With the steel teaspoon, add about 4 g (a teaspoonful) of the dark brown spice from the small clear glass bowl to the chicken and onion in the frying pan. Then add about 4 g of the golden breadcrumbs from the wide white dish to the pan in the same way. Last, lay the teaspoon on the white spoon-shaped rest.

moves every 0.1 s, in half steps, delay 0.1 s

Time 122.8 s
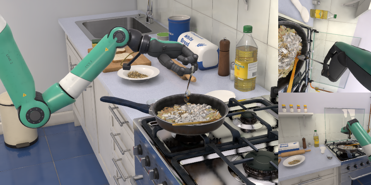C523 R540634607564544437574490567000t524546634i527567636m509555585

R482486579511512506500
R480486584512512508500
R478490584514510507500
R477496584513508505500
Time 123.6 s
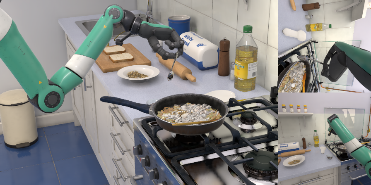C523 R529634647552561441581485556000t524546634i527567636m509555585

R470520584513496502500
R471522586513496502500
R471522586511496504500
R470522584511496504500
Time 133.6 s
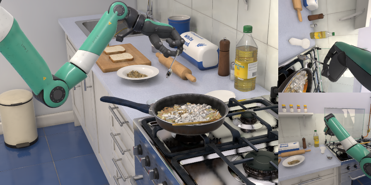C523 R531635656554564446575491565000t524546634i527567636m509555585

R486520593511488506500
R486520591511488506500
R486520591511488506500
R486520593511488504500
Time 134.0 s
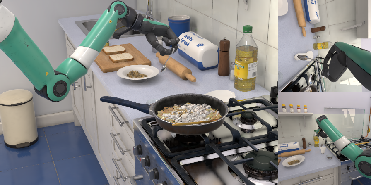C523 R529640677555570456570489571000t524546634i527567636m509555585

R486522593511488504500
R486520593511488506500
R486520593509488506500
R487520595511488504500
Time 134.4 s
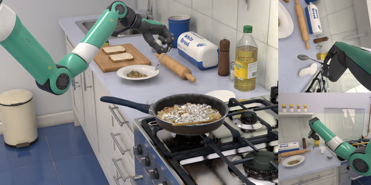C523 R526645699556576466564487575000t524546634i527567636m509555585

R487522595511488504500
R487522595511488506500
R486524593511488506500
R488532582511488504500
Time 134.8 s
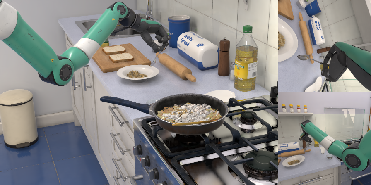C523 R523650721555580476559483579000t524546634i527567636m509555585

R490544569509490504500
R493558546507494505500
R497564523507496505500
R497562507507498505500
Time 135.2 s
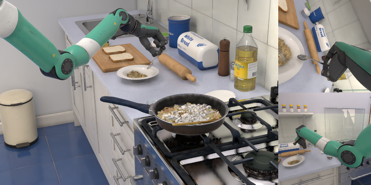C523 R521661735553583483555481581000t524546634i527567636m509555585

R498554502507498505500
R495548505510498508500
R488544511513500516500
R483538516517500521500
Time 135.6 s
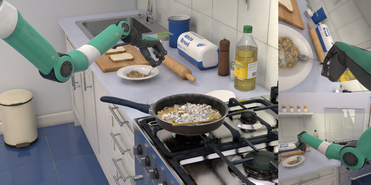C523 R519673736548587489555479581000t524546634i527567636m509555585

R479532519521500524500
R470526523524500526500
R462518524524500528500
R471512518524500528500
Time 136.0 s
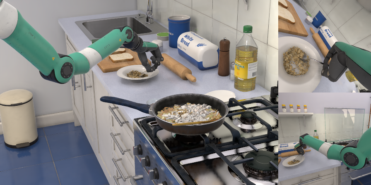C523 R513681742531595504560477577000t524546634i527567636m509555585

R486510509522500528500
R496510503519500531500
R505510497515502534500
R509506494511504534500
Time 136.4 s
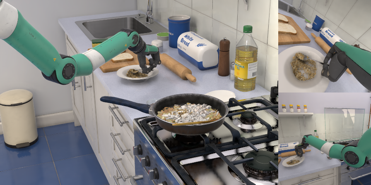C523 R509683744509598519565480573000t524546634i527567636m509555585

R509498496509502533500
R516482497506502529500
R520468496504500528500
R518468496502500522500
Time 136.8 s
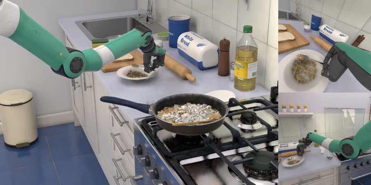C523 R511681744486596525570492571000t524546634i527567636m509555585

R512476498501500516500t502504498i501495497
R505486497500500508500
R502494500
hold
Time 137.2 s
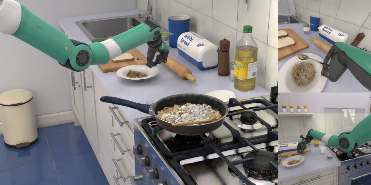C523 R512677743477594526571498571000t524546634i527567636m509555585

hold
hold
hold
hold
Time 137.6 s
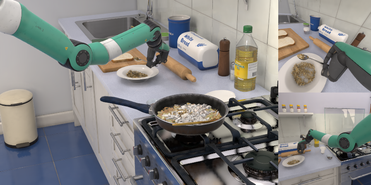C523 R512677743477594526571498571000t524546634i527567636m509555585

R505496483
R509492463
R517486435502502500500
R523482414
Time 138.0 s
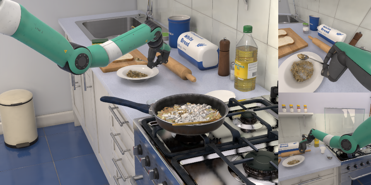C523 R514675738477594526571498571000t525546634i527567636m509555585

R525480403
R527478403502500500500
R528480400502502500500
R526480399500502500500
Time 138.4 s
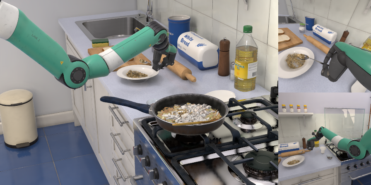C523 R519671716479594528572496570000t524546634i527567636m509555585

R526480399
R528478400500500500500
R528480398502502500500
R526480399
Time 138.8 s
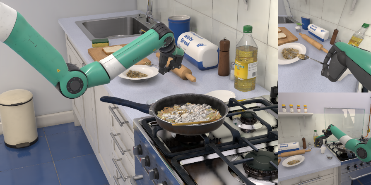C523 R526666691480594530573494568000t525546634i527567636m509555585

R526482399498500498500
R528480398497502496500
R528482398495502495500
R528484396493502495500
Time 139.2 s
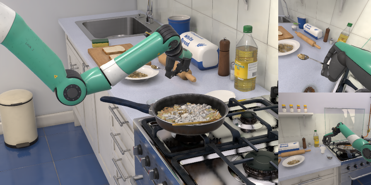C523 R532662668484595528574492567000t525546634i527567636m509555585

R526486397493502493500
R526486397490502492500
R526486399490504492500
R526484397491504494500
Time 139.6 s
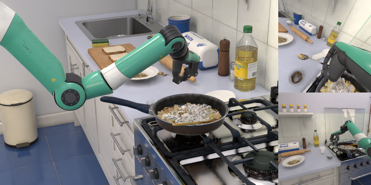C523 R537659647489597524574492566000t525546634i527567636m509555585

R526486397491504494500
R526486399490502492500
R524484399490502490500
R523482401488504490500
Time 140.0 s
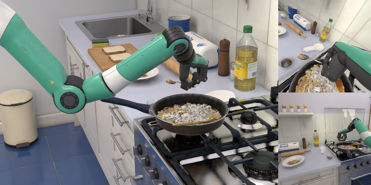C523 R543656624496598517576492565000t525546634i527567636m509555585

R517476415481504486500
R513470432474504481500
R505470454469504478500
R499470467469502478500
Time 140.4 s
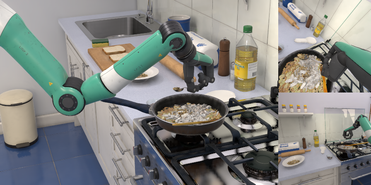C523 R547650604511599499577492564000t525546634i527567636m509555585

R496470478469502478500
R495472485469504478500
R494476489469502478500
R490478492469502478500
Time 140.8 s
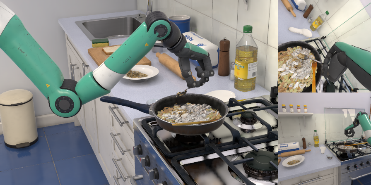C523 R547644599526594478577494564000t525546634i527567636m509555585

R487480498469502478500
R483480508470502475500
R480482514472500475500
R477484519472500475500
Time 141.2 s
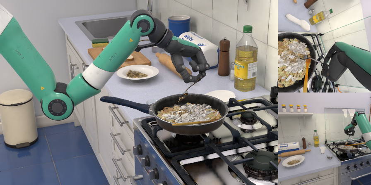C523 R544639599541581458577494564000t525546634i527567636m509555585

R478488521472500475500
R476492521472500473500
R476494521472500473500
R476496521472500475500
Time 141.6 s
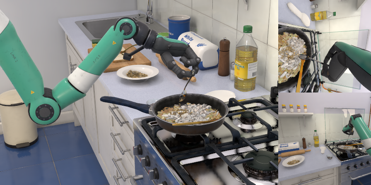C523 R539636603555560443575493565000t525546634i527567636m509555585

R481498518478500480500t500504499
R486500513485500485500
R491500506492500491500
hold
